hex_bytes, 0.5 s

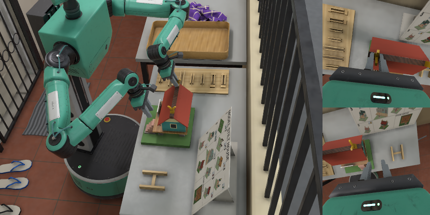R -159 1280 1154, 33 94 -6, -16 -1 -99, 30. L -39 1356 1406, 38 92 -6, -16 0 -99, 15. Base. Camera 1595, -6 74 67, 100 8 0

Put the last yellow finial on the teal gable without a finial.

800800800800800800BA183A80176F8027F7802BA1800800800
